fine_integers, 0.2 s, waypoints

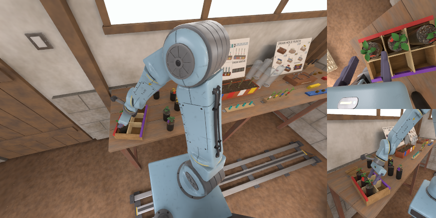R 414 297 134, 21 51 -83, 93 -37 1, 56. Camera 15 167 633, 62 -15 -77, -23 -97 0
41406,29748,13397,-22670,-15327,-6905,5623

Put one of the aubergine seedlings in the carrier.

42927,27008,16179,-23027,-14919,-7011,5623
